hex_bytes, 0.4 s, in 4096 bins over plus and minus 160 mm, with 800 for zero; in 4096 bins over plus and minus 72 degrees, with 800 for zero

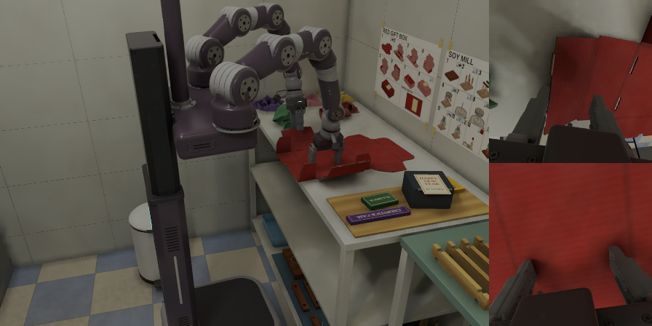R 272 751 1411, -6 98 19, 96 0 28, 94. L 198 716 1662, 8 96 -27, 27 -28 -92, 52. Base. Camera 768, -2 47 88, 100 3 0

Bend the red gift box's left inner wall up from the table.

7FC7FF7FD8008008000077FE9BA7227C88057FD76F800800800
